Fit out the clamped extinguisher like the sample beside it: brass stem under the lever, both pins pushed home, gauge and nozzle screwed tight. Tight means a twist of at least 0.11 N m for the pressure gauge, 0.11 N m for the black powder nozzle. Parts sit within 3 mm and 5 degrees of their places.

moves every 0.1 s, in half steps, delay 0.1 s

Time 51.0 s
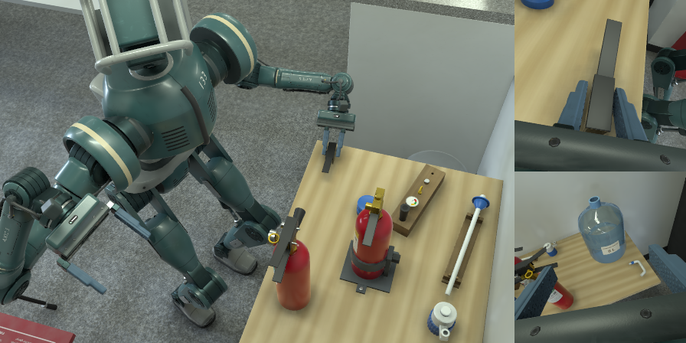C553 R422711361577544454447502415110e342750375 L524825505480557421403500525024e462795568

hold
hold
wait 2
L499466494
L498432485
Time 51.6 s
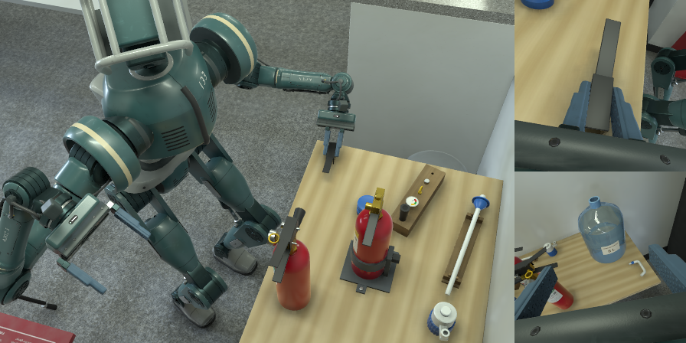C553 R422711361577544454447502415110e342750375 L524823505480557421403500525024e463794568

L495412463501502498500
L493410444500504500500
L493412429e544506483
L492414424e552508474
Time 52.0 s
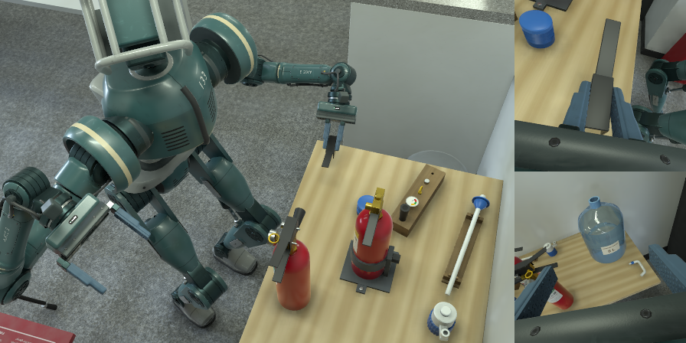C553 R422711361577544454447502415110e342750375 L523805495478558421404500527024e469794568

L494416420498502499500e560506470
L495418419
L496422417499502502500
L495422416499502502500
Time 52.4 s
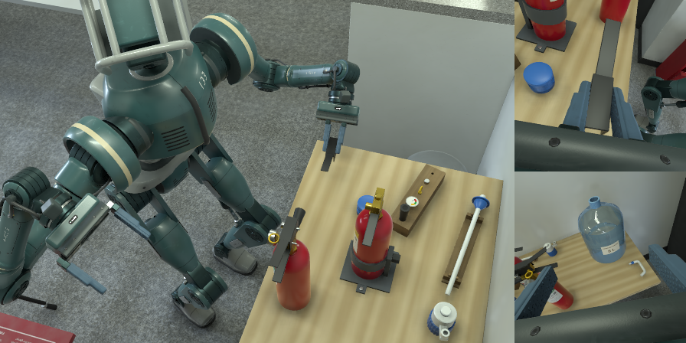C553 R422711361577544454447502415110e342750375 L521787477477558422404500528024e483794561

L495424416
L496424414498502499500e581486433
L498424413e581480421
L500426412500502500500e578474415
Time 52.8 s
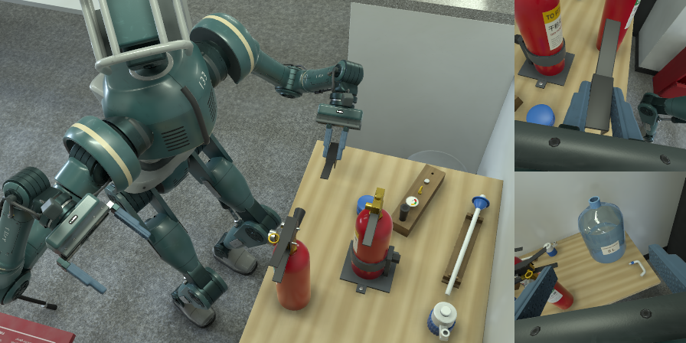C553 R422711361577544453447502415110e342750375 L520772460476558422405500530024e501790548

L500426412e572468410
L502426411498502499500e563462405
L503428410e555458402
L506430409499502502500e546452402
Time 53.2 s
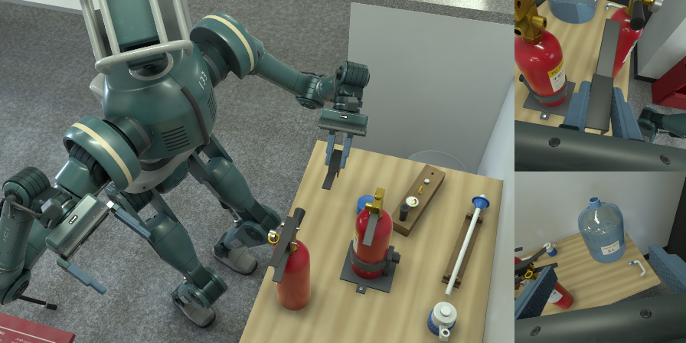C553 R422711361577544453447502415110e342750375 L520756441475558422405501531024e515782528

L511434409499502502500e538448403
L516436413e529444410
L521448423498502499500
L524460437
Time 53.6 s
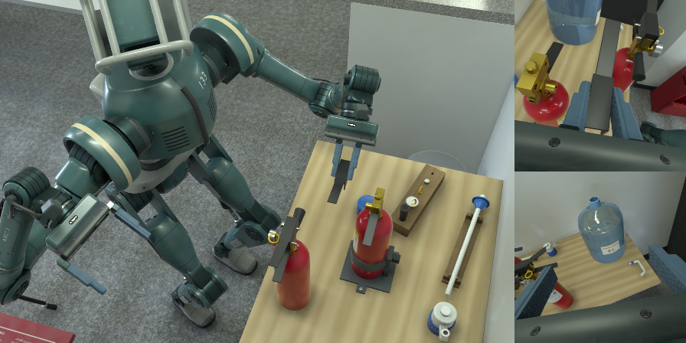C553 R422711361577544453447502415110e342750375 L523743423473558423406500533024e522771509

L525480457498502499500
L521490475499502502500
L514498490
hold
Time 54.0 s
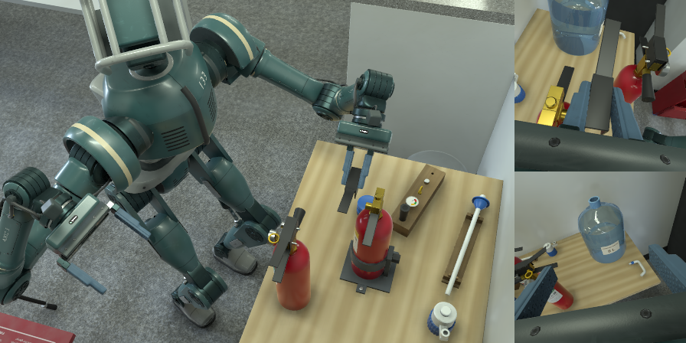C553 R422711361577544454447502415110e342750375 L527740417472558423406500534024e523766504

hold
hold
L535500487496500488500
L566504476491500477500
L563514479492500479500
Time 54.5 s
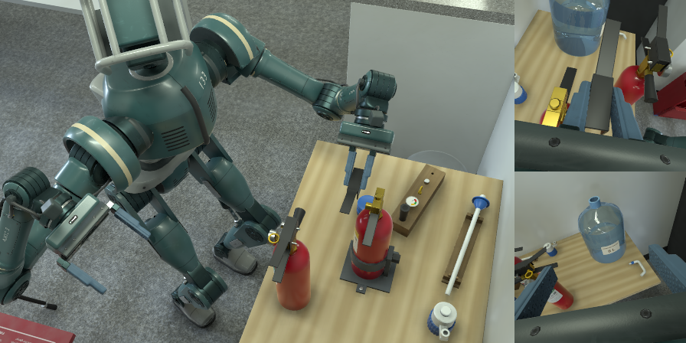C553 R422711361577544454447502415110e342750375 L532740415475557422406506534024e524764504

L539524487494500487500
L516524494
L507520497e493514500
L503512499
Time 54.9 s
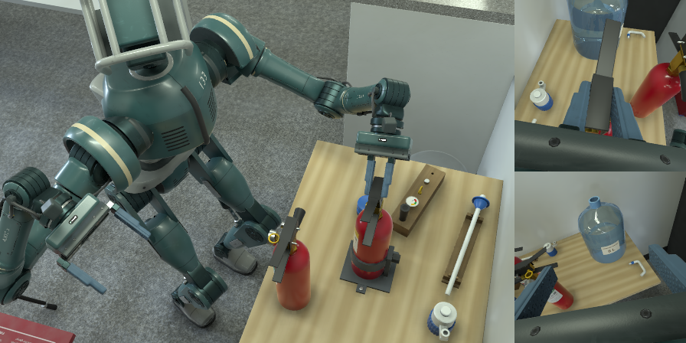C553 R422711361577544454447502415110e342750375 L539745412480556420407515534024e524766505

L503506499502500501500
L503502499502500504500
L503502499503500507500
L503504499503500507500
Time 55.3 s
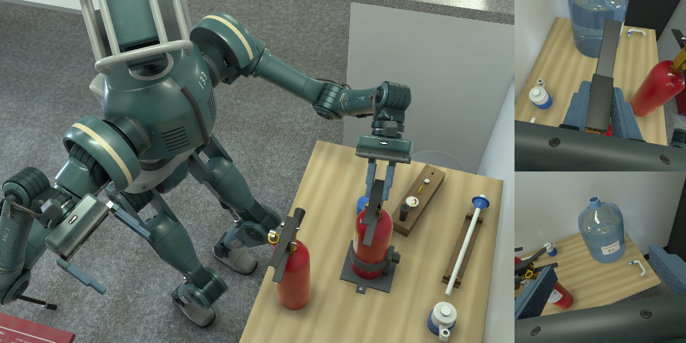C553 R422711361577544454447502415110e342750375 L540746412478557421407512534024e523765504

L503504499501500506500
L503506499501500506500
L501506498503500507500
L501508498503500507500
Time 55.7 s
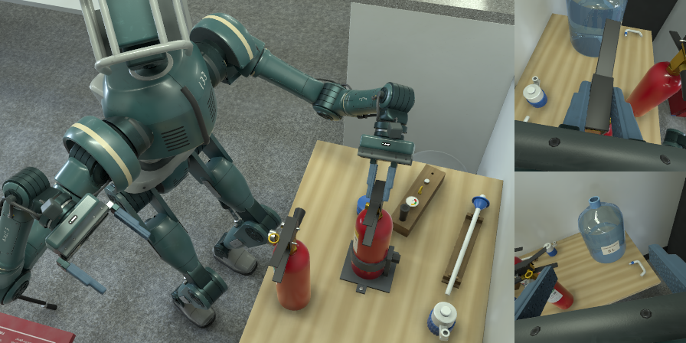C553 R422711361577544454447502415110e342750375 L540747412476557422406507534024e523765503

L500508500503500507500
L500512500503500507500
L500510500501500506500
L500506500
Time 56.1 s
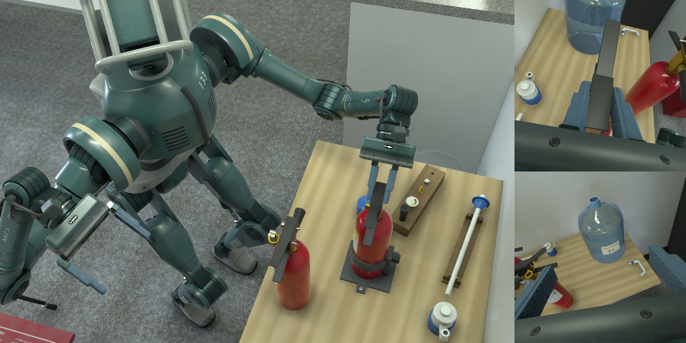C553 R422711361577544454447502415110e342750375 L540749412473557423406501534024e523765503

hold
L500502500502500501500
hold
hold
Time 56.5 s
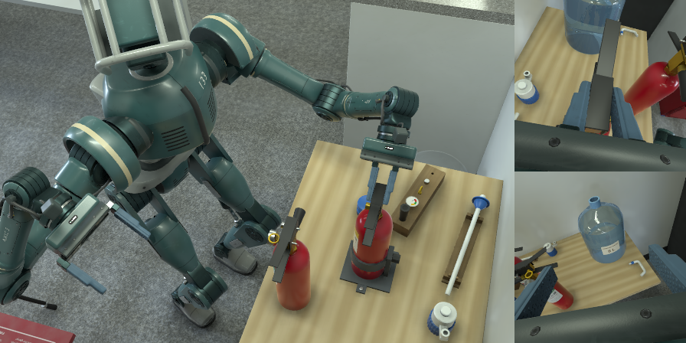C553 R422711361577544454447502415110e342750375 L540749412472557423406501534024e523765503

L500502500500500500512
hold
L500502500
hold
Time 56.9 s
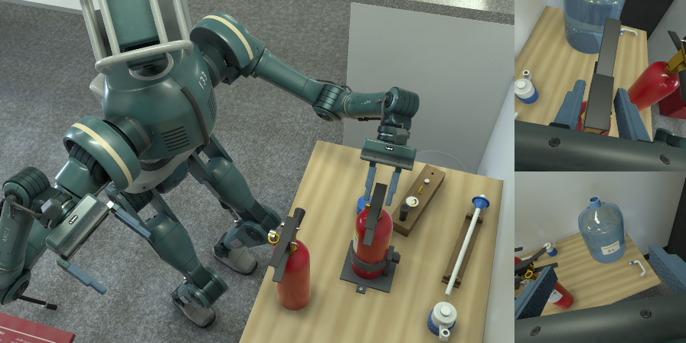C553 R422711361577544454447502415110e342750375 L540749412472557423406500534036e523766503

L502496504
L510480525
L519464552500498500495
L531464574500494500500
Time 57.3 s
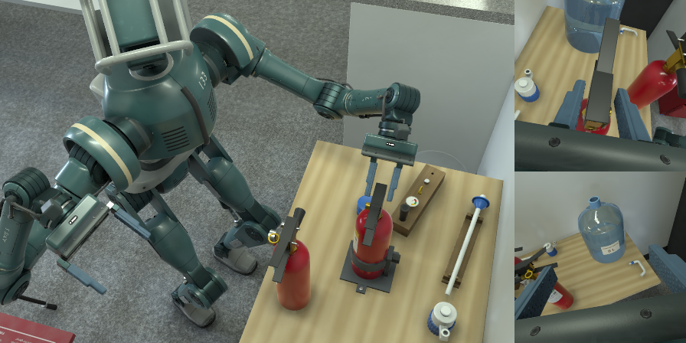C553 R422711361577544454447502415110e342750375 L543745419473557423406501533031e525764506

L540482582503490499500e511502550
L550512582503486499500e501518558
L555540578502484501500e494528565
L554558575500484500500e487534568
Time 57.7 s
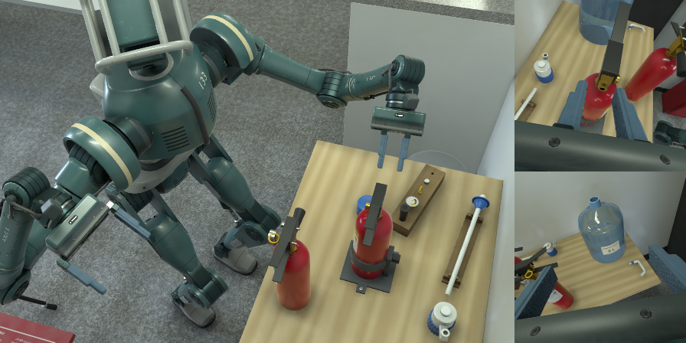C553 R422711361577544454447502415110e342750375 L552747434480558421403500525031e526767518

L552564571500486500500
L551566566500486500500
L552570564502486501500
L551574561501488498500
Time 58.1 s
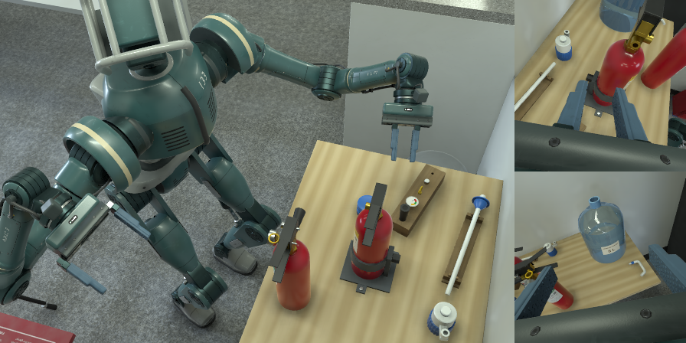C553 R422711361577544454447502415110e342750375 L563761449488558419401500514031e522773531

L550576558501488498500e477526540
L549578557500488500500
L548580555500488500500
L548580552500488500500
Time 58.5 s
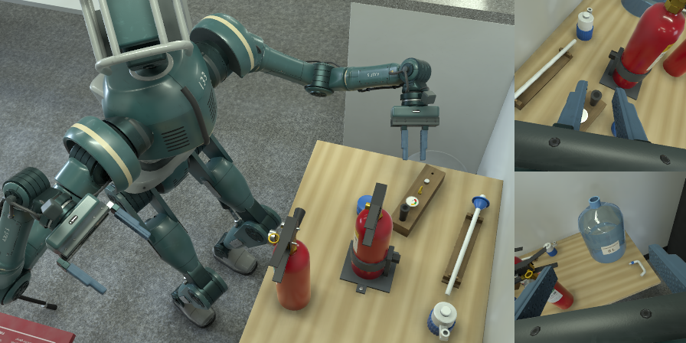C553 R422711361577544454447502415110e342750375 L573777461495558419400501506031e517778540

L547582549500486500500
L546586546500486500500
L547588542500484500500e483516504
L542584531500484500500e484518495
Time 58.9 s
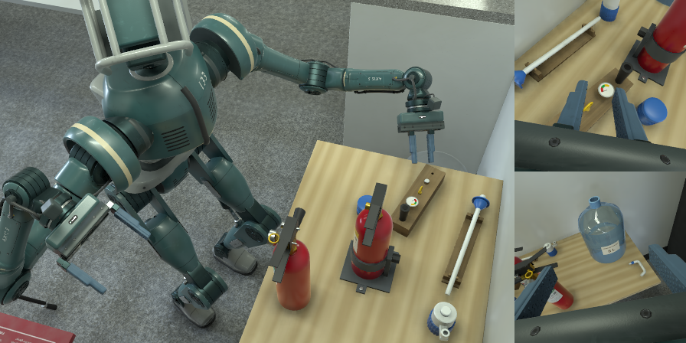C553 R422711361577544454447502415110e342750375 L583795470504558418400500496031e513781543

L535580520500484500500
L525562509500486500500
L514540500500488500500
L505518496
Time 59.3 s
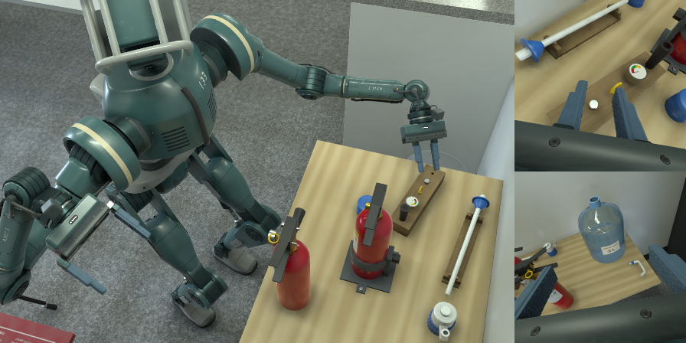C553 R422711361577544454447502415110e342750375 L589808473512557419401500486031e511784541

hold
L500500500
L500500500
L500504500500498500493
L502520494498498499500
L500538488
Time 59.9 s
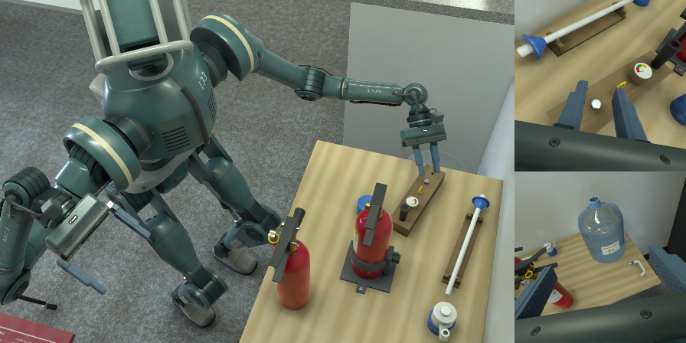C553 R422711361577544454447502415110e342750375 L589809472513557419401500484024e511785541

L499542490
L500532496
L500516500
hold
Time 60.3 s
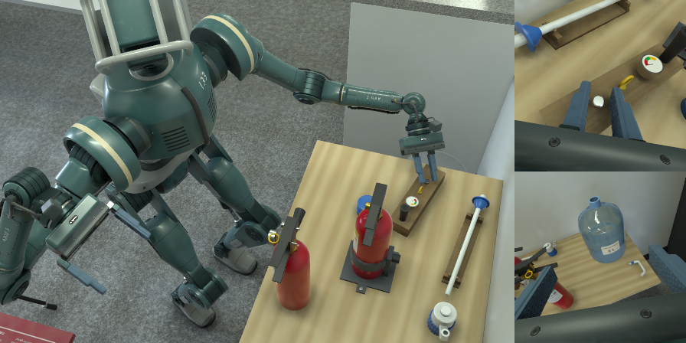C553 R422711361577544454447502415110e342750375 L589817471513557419401500484024e510786539

hold
L500500500500500500476
hold
hold
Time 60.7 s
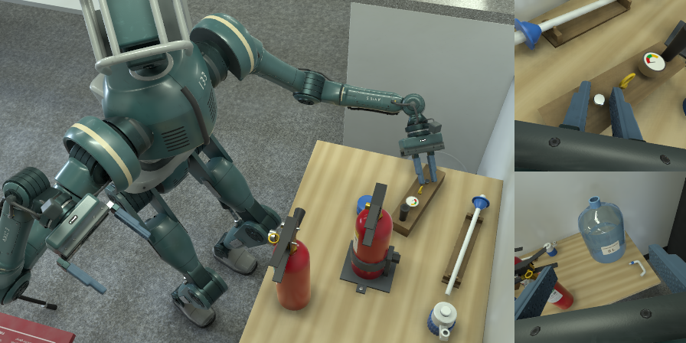C553 R422711361577544454447502415110e342750375 L589817471513557419401500484013e510786539

hold
hold
hold
L500470500
L500442500501500498500e503494509
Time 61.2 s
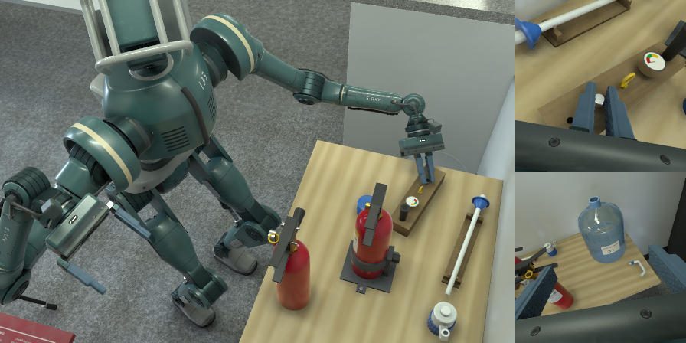C553 R422711361577544454447502415110e342750375 L589817471513557419401500484012e510786539

L496428500501504491500
L489434495501508484500
L479446489499514476500
L470456483499518468500
